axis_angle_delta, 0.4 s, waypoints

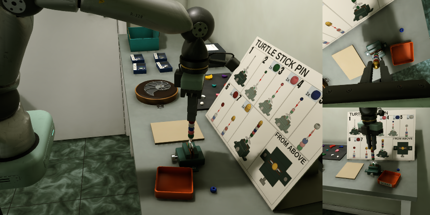R 557 -187 1028, 0 -1 -100, -36 -93 0, 16. Camera 375 -838 1436, 14 85 -50, 99 -16 0

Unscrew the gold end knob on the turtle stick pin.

position: 0.0 0.0 0.0; rotation: 0.08 0.46 -0.88 1.0; gripper: 3.1
